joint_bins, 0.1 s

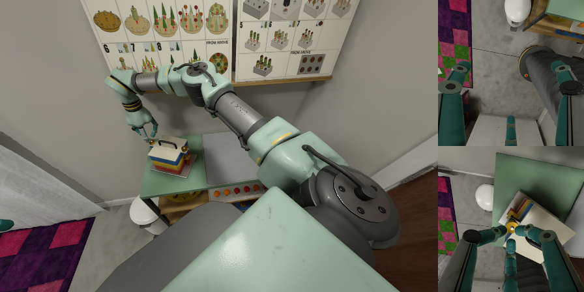R joints 96 11 -107 53 -105 97 -28, 640 -100 172, 1 -1 -100, -78 -63 0, 18, tips 0 -17 146, 14 8 145, -15 9 145. L joints 113 61 -87 123 -114 129 -60, 369 289 336, 0 0 -100, 19 -98 0, 142, tips 0 82 147, 71 -41 147, -71 -41 147. Torso joints 393. Base. Head -39 48. Camera 88 -48 626, 52 -42 -74, -63 -78 0

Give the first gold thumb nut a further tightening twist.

128 128 128 128 128 128 128 39 128 128 128 128 128 128 128 128 128 128 128 128 128 128 128 128 255 128 128 128 128 128 128 128 128 128 128 128 128 128 128 128
